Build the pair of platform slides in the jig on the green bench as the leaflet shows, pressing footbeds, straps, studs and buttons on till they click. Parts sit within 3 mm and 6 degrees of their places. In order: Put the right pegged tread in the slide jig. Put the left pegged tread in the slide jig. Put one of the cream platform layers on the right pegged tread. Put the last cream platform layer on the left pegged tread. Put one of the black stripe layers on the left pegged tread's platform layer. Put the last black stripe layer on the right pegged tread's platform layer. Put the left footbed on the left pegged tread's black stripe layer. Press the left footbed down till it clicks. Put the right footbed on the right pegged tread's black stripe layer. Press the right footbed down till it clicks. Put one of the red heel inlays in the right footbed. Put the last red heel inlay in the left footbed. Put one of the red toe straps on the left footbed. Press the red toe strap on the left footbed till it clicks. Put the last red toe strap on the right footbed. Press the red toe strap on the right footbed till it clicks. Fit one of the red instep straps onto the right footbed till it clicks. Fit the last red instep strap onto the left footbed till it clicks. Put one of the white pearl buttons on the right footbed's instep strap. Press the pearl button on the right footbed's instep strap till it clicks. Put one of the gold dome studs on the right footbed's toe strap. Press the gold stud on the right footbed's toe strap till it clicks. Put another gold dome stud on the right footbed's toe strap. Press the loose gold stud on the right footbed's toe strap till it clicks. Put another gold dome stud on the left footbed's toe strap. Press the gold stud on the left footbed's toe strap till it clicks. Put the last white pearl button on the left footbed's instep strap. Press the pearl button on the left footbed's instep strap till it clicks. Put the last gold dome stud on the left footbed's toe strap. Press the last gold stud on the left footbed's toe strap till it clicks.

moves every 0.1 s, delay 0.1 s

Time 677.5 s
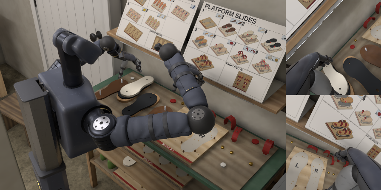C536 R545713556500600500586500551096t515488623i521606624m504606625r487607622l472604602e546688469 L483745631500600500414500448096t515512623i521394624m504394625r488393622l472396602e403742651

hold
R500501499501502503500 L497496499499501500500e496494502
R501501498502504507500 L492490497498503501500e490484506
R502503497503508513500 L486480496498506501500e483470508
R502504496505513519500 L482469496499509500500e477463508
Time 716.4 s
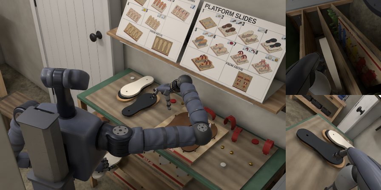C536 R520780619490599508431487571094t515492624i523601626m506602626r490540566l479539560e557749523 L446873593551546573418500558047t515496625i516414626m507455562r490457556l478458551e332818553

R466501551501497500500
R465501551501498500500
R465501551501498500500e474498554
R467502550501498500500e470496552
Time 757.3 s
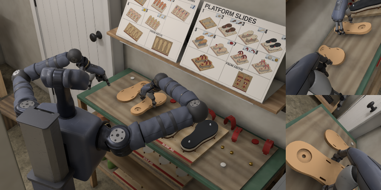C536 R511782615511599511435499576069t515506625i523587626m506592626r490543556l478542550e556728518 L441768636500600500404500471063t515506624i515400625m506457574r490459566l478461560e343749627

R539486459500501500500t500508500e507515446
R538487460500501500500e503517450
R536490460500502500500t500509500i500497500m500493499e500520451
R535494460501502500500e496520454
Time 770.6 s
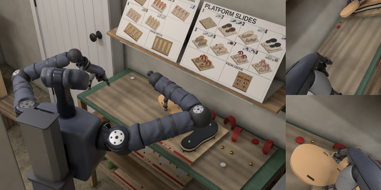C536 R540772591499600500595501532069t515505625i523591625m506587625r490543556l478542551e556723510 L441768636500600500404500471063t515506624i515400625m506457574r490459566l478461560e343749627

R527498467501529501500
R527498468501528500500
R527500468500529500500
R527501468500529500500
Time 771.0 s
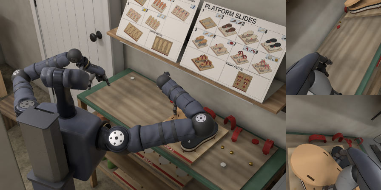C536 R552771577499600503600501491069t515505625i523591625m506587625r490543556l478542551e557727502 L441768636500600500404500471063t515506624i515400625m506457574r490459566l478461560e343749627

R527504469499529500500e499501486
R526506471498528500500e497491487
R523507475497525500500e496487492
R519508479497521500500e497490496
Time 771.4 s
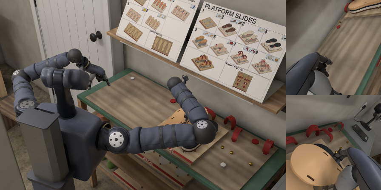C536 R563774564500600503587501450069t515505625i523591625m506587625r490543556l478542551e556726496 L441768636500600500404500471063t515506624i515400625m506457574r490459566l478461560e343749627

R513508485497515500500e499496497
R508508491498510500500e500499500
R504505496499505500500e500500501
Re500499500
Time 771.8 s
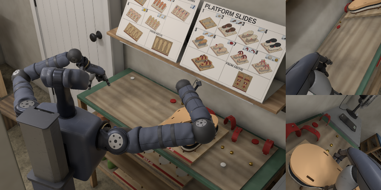C536 R568777558500600500575500434070t515505625i524591625m506587625r490543556l478542551e556725496 L441768636500600500404500471063t515506624i515400625m506457574r490459566l478461560e343749627

hold
hold
R500501501498499502500
R500502502496499504500
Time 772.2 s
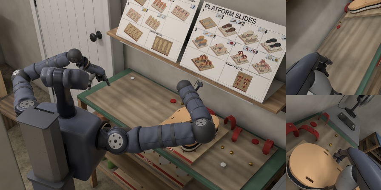C536 R568777558500600499575499434072t515503625i524592625m506588625r490543556l478542551e556724496 L441768636500600500404500471063t515506624i515400625m506457574r490459566l478461560e343749627

R500502501
R500503500499500501500
R500504500
R500504500
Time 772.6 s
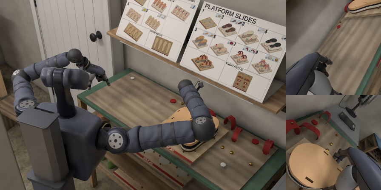C536 R568779558496600496575500434074t515502624i524593625m506588625r490543556l478542551e556724498 L441768636500600500404500471063t515506624i515400625m506457574r490459566l478461560e343749627

R500503500
R499503500
R499503500
R500503500
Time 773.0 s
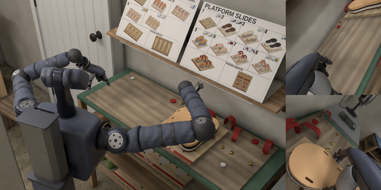C536 R568780558497600496575500434074t515502624i524593625m506588625r490543556l478542551e556724498 L441768636500600500404500471063t515506624i515400625m506457574r490459566l478461560e343749627

hold
hold
hold
hold
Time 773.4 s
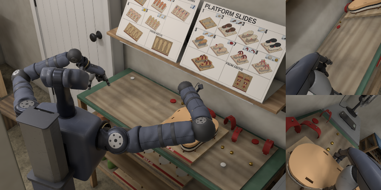C536 R568781558496600496575500434074t514502624i523593625m506588625r490543556l478542551e556725498 L441768636500600500404500471063t515506624i515400625m506457574r490459566l478461560e343749627

Rt501506501i500495501m500499500
R500499500t499500500i500499500m500499500
Rt500499500i500501500m500501500
R500498500500499500500t500498500i500503500m500503500
R498493498501496500500t501497500i500504500m500504500
R496488495502492499500t501492500i500507500m500510500r500499502l500499501
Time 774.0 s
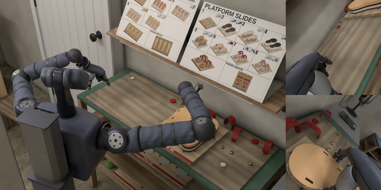C536 R568780558497600496576500435079t514499624i524596625m506591625r490543556l478542551e556725497 L441768636500600500404500471063t515506624i515400625m506457574r490459566l478461560e343749627

R494485491503485497500t501494500i500505500m500509500r500496504l501498505e498507478
R493485491503478497500t500497500i500502500r500499505l500499504e498514470
R495489496502471498500r500499503l501498504e499526473
R499495502500466500500r500501504l500499504e500536477
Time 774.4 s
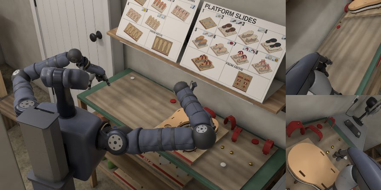C536 R566774555501600500590499457093t515493624i524601625m506600625r490541560l478540555e555732486 L441768636500600500404500471063t515506624i515400625m506457574r490459566l478461560e343749627

R502499505500463500500l501499504e498540476
R503501504500462500500r500501503e494540476
R502501503500465500500r500500502e492533476 Le500500501
R501503502500470500500l500500501
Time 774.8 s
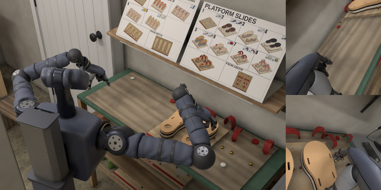C536 R567773557500600500599500511092t515493624i524600625m506600625r490542564l479539559e553748476 L441768636500600500404500471063t515506624i515400625m506457574r490459566l478461560e343749627

R501507501500479500500r500499501
R501509501501487500500r500499501
R501510501500494500500
R500510500r500499501
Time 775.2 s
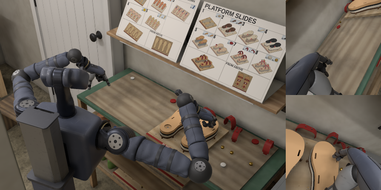C536 R567776558500600500592500538092t515493624i524600625m506600625r490541565l479539559e551754471 L441768636500600500404500471063t515506624i515400625m506457574r490459566l478461560e343749627

R499510500
R499511500
R500515500
R500519499t501500500
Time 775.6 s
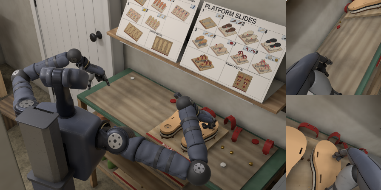C536 R567778558502600501592498539093t514493624i524600625m506601625r490540566l479539559e550755471 L440768636500600500404500471063t515506624i515400625m506457574r490459566l478461560e343749627

R500519499
R500517499t502502500
R500512499
R500506499m501501502
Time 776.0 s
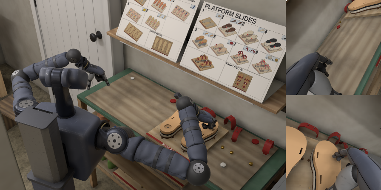C536 R567778558502600501592498538094t514492624i524600625m506600624r490540566l479539559e550755471 L440768636500600500404500471063t515506624i515400625m506457574r490459566l478461560e343749627

R500501499t503502501m501500502
R500497499t502502501m501500502
R500497500
Rt499500500
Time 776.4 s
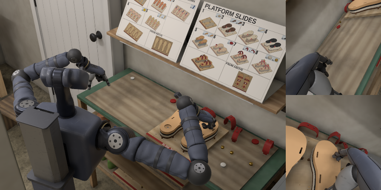C536 R567778558501600500592499539092t516494625i524600625m507601626r490540566l479539559e551754471 L441768636500600500404500471063t515506624i515400625m506457574r490459566l478461560e343749627

hold
Rm499500499
R500499500
R502496500
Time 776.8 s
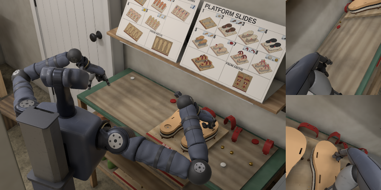C536 R567777558500600500592500539092t515494624i524600625m506600626r490540566l479539559e551754471 L441768636500600500404500471063t515506624i515400625m506457574r490459566l478461560e343749627

R505492499
R508491499
R510492499
R507495500
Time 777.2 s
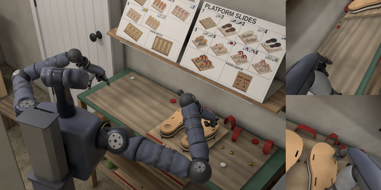C536 R570774557500600500592500539092t515494624i524600625m506601625r490540566l479539559e551753471 L441768636500600500404500471063t515506624i515400625m506457574r490459566l478461560e343749627

hold
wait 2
Rt500499500m500499500
Rt500498500i498502500m499486499
Rt500497499i495503499m499458484
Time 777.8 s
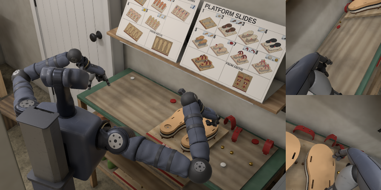C536 R571773557500600500592500539092t515493624i524601625m506600625r490540566l479539559e551753472 L441768636500600500404500471063t515506624i515400625m506457574r490459566l478461560e343749627

Rt500496499i493504499m500447461
Rt500496499i494503499m501461454
Rm501483465
hold
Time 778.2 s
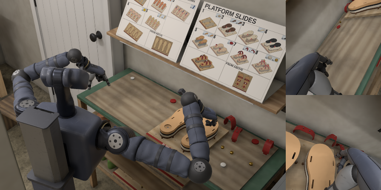C536 R571773557500600500592500539072t515489623i516606624m506545584r490540566l479539559e551753472 L441768636500600500404500471063t515506624i515400625m506457574r490459566l478461560e343749627

Ri499500500m500499495
hold
R501497499500499500500
R503490499500498500500
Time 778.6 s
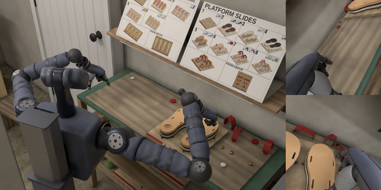C536 R571773557500600500592500539072t515488623i515606624m506543575r490540566l479539559e551753471 L441768636500600500404500471063t515506624i515400625m506457574r490459566l478461560e343749627

R508489499499495499500t500508502i500492502
R516493499498491498500t500512502i500489502
R526499498496487496500t500514501i500489501
R534505497495482495500t500511498i500488495
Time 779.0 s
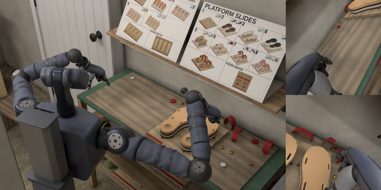C536 R578770557503600497586499551056t516499625i515595626m506544575r490540566l479539559e551753471 L441768636500600500404500471063t515506624i515400625m506457574r490459566l478461560e343749627

R540508496495478494500t500509493i500489491
R544510495496476493500t500511486i501487483
R545512494496475492500t500510484i501491486e497509496
R545512494497474491500t499504491i500497493e498507497
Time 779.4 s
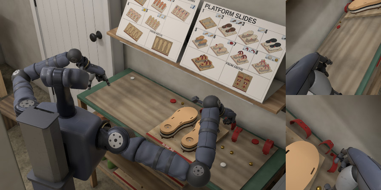C536 R597774554515599492563497577033t516513613i516578610m506544575r490540566l479539559e549756469 L441768636500600500404500471063t515506624i515400625m506457574r490459566l478461560e343749627

R545512494498474491500t499502496i499501500e499504499
R545513494498475491500t500503499i500499500m500500499r500500499e501499502
R545513495498475492500t501503498r500501500
R545512496497475494500t500502499i500498499
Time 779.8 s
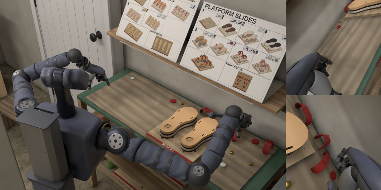C536 R617780552528596497529495596029t515516608i516577609m506544574r490540565l479539559e551755471 L441768636500600500404500471063t515506624i515400625m506457574r490459566l478461560e343750627

R541510498496479495500t500503499i500497499m500500498r500501498l500501498
R534510500496484496500t501505499i501495498m500500497r500500497l501500497
R524511501497489497500t501500499i500500499m500500501r500499501l500500501
R513514501498494498500i500502500r500500502l500500502
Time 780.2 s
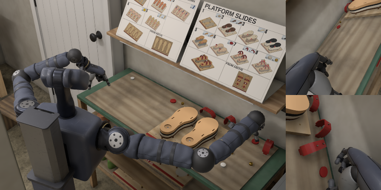C536 R632784552534594499504499600024t516520607i517573607m506544572r490540564l479539557e555743481 L441768636500600500404500471063t515506624i515400625m506457574r490459566l478461560e343750627

R506512500499497499500t500497500r500500502l500500502
R502506500
hold
hold
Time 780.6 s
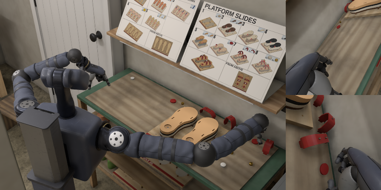C536 R634788552534594499501500600028t516517607i516576608m506544574r490540566l479539559e556742482 L441768636500600500404500471063t515506624i515400625m506457574r490459566l478461560e343750627

hold
R500501502
R500503504
R501505505
R501508504
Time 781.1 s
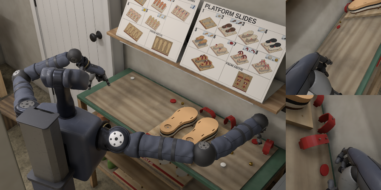C536 R634789553534594500501500600028t516517607i516576608m506544574r490540566l479539559e556742484 L441768636500600500404500471063t515506624i515400625m506457574r490459566l478461560e343750627

R500512502
R500514501
R500513500
R500511500t500505500i500496500e501505500
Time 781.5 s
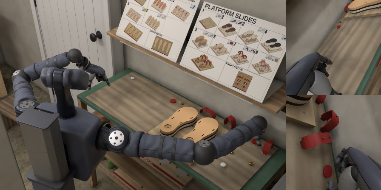C536 R634794554534594499501500600028t516517607i516576608m506544574r490540566l479539559e556742484 L441768636500600500404500471063t515506624i515400625m506457574r490459566l478461560e343750627

R499508500i500495500e500504499
R500505500t501505500e500502499
R500502500i501495500e500500500
Ri501495500e500500500
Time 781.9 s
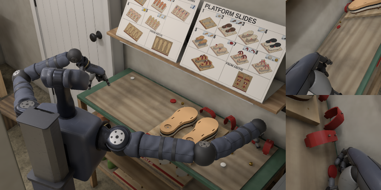C536 R634797554534594500501500600021t517522607i517572608m506544574r490540566l479539559e556743484 L441768636500600500404500471063t515506624i515400625m506457574r490459566l478461560e343750627

hold
Rt499496499i500495500
Ri500495500
Rt499497500
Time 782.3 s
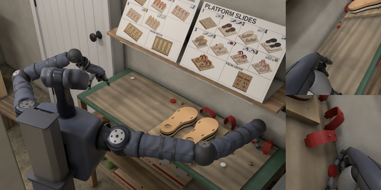C536 R634797554534594500501500600020t517521606i517567608m506544574r490540566l479539559e556743484 L441768636500600500404500471063t515506624i515400625m506457574r490459566l478461560e343750627

Rt500498500i501495500
Ri501495500
Ri501495500
Rt500501500i500499500
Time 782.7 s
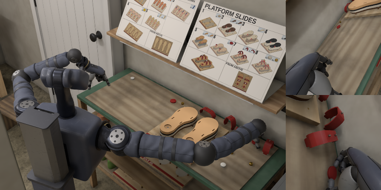C536 R634797554534594500501500600020t516518606i518563608m506543574r490540566l479539559e556743484 L441768636500600500404500471063t515506624i515400625m506457574r490459566l478461560e343750627

Rt500504500i500498499m500500498r500500499l500500499
Rt500505499i500498498m500500497r500500497l501500497
R500499500i500496498
R498492499501499500500m500500497r500500497
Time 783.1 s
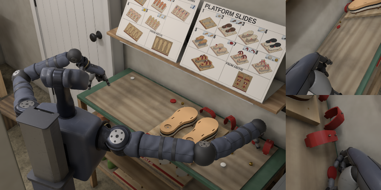C536 R634797554534594499501500600018t516521607i518564608m506544572r490540564l479539558e556743484 L441768636500600500404500471063t515506624i515400625m506457574r490459566l478461560e343750627

R494484497501498500500t500501499i501496499m500500497r500500497l500500498
R484479491502495500500t500500499m500500497
R474477486504491499500m500500497r500501498l500501498
R464478483504487499500m500500499
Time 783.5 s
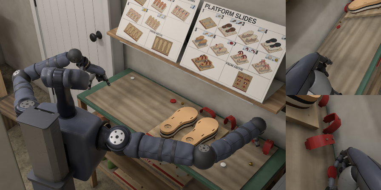C536 R629790551535594504496498600018t517520606i518564608m506544569r490540561l479539555e553748475 L441768636500600500404500471063t515506624i515400625m506457574r490459566l478461560e343750627

R456479485502483500500
R451480491501481501500t499502500
R448482497499480501500m500500499
R446486498498479501500t499503499i500496498r499501499l500500499
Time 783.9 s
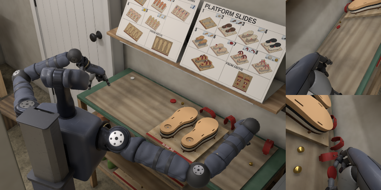C536 R610781547533593515471494596019t517520607i518563608m506544568r491541560l479540554e547756465 L441768636500600500404500471063t515506624i515400625m506457574r490459566l478461560e343750627

R446489497498479501500t500503499m500501498r499501498l500501499
R446490496499479501500l500501498
R445491497499479500500m500501498
R445491498498479500500r500500499e494509494
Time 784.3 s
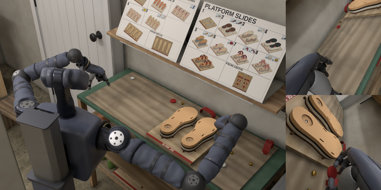C536 R586776546528593523444497583018t517521607i518564608m506544566r490542559l478541553e543760460 L441768636500600500404500471063t515506624i515400625m506457574r490459566l478461560e343750627

R445492498498479501500e496508497
R448493498499479501500e497506498
R453495498499481500500
R462499499499485500500
